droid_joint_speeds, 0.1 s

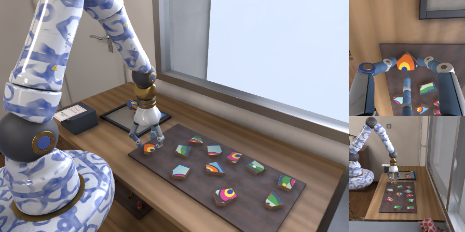R joints -10 26 -4 127 3 26 34, 419 42 45, 0 0 -100, 86 -50 0, 52, tips 0 -34 147, 29 17 147, -29 17 147. Torso joints 514. Base. Camera -54 -512 576, 64 58 -51, 67 -74 -2

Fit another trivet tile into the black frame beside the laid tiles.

[0.01, 0.06, 0.01, 0.00, 0.01, -0.06, -0.01, 0.63, 0.000, 0.000, 0.000, 0.000, 0.000, 0.000, 0.000, 0.000, 0.000, 0.000, 0.000, 0.000, 0.00]
